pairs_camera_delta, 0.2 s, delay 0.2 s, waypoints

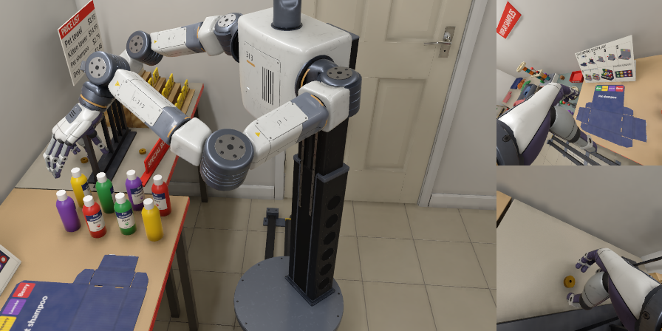R -646 -49 1779, 6 77 64, -85 -29 43, 54, tips 15 12 124, 23 81 125, 6 81 125, -10 40 66, -22 39 60. L -384 -16 1041, 2 79 61, 83 -36 44, 96, tips 15 12 123, 21 -106 124, 4 -106 125, -13 -107 122, -28 -104 102. Base. Camera 1855, -2 -79 -61

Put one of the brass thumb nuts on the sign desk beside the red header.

R: position x=+0 y=+16 z=+12 rotation rx=+0.1 ry=+0.4 rz=+0.3 grip=-10 thumb thumb_x=+0 thumb_y=+5 thumb_z=+0 index index_x=+0 index_y=-5 index_z=+0 middle middle_x=+0 middle_y=-5 middle_z=+0 ring ring_x=-1 ring_y=+0 ring_z=+0 little little_x=+1 little_y=+0 little_z=+0 | L: position x=-1 y=+0 z=+0 | base forward=+0 left=+0 turn_left=-0.1
